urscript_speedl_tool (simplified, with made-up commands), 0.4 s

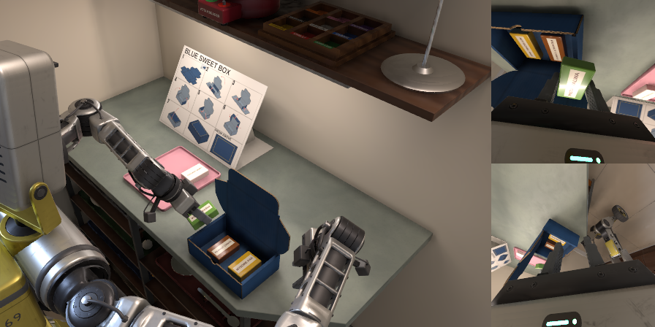R 117 823 627, -31 91 29, -5 29 -95, 40. L -116 872 860, 53 83 19, -49 11 87, 50. Base. Camera 983, 0 63 78, 100 0 0

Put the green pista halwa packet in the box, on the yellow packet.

right: speedl(in_tool([0.000, 0.000, 0.000, 0.00, 0.00, 0.00]), a=5)
right: rq_move(162)
left: speedl(in_tool([-0.024, -0.253, 0.048, -0.38, 0.18, -0.30]), a=5)
left: rq_move(149)
set_base([0.000, 0.000, 0.000])
